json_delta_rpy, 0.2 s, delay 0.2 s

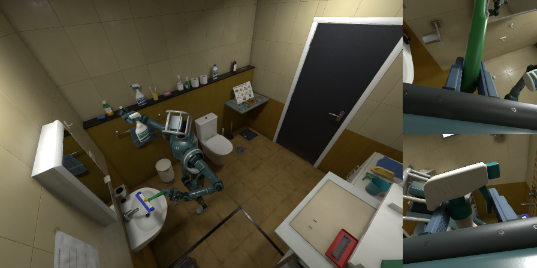R 319 -148 711, -27 96 -1, 96 27 0, 63. L 380 188 166, 72 -63 29, -47 -14 87, 23. Base. Camera 408 961 1374, -39 -64 -66, -82 57 -7

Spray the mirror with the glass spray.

{"right": {"position": {"x": 11.1, "y": 35.1, "z": 2.1}, "rotation": {"roll": 0.5, "pitch": -0.4, "yaw": -2.1}, "grip": 0.55}, "left": {"grip": 0.01}}
